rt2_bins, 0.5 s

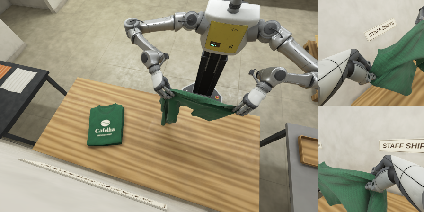R 636 -217 487, 20 67 -72, 93 10 35, 3, tips 16 35 136, 26 54 136, 6 54 137, -11 52 132. L 624 127 461, 33 -30 -90, -86 29 -41, 0, tips 18 -45 134, 27 -55 136, 6 -52 136, -11 -51 132. Base. Camera 1064 -110 1220, -42 -19 -89, -30 95 -6

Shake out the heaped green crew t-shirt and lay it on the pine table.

0 128 128 128 128 128 128 255 128 128 128 128 128 128 128 128 128 128 128 128 128 128 128 128 128 128 255 128 128 128 128 128 128 128 128 128 128 128 128 128 128 128
